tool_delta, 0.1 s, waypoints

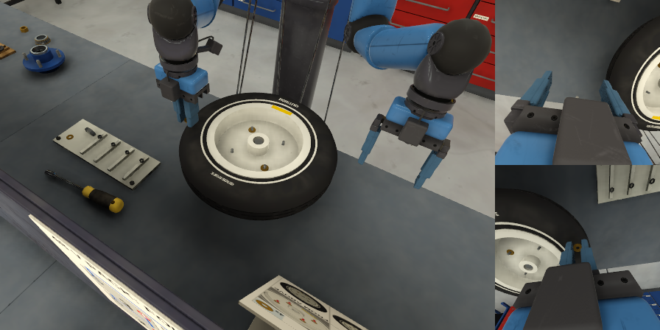R -117 476 524, -1 100 0, -85 -1 53, 17. L 279 455 374, -13 97 -21, -85 0 53, 94. Base. Camera 638, 2 77 64, 100 -3 0

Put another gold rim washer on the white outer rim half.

R424359499501500501483 L501500501501501500501 B500500500
